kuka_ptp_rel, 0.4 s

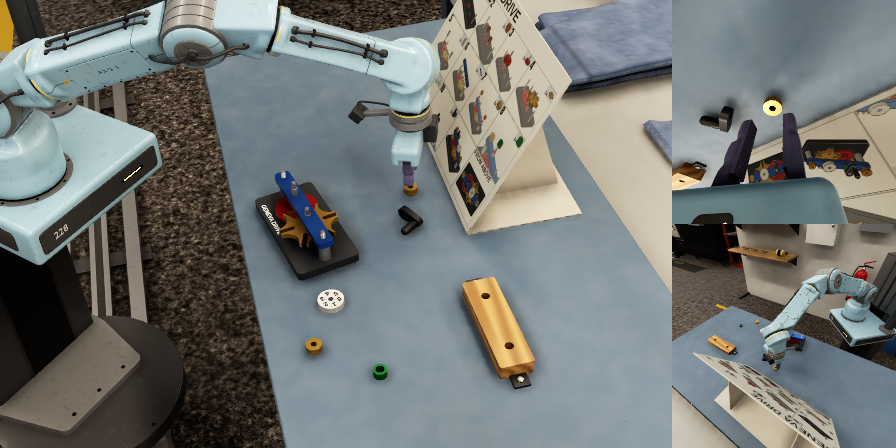R joints -19 64 21 52 -43 80 -9, 669 317 51, -1 0 -100, -39 92 0, 32. Torso joints 536. Camera 1344 -786 1064, -46 60 -66, 83 56 -7

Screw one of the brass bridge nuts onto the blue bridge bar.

PTP_REL {A1 0.14, A2 2.22, A3 -0.25, A4 0.38, A5 0.53, A6 -3.15, A7 1.23}
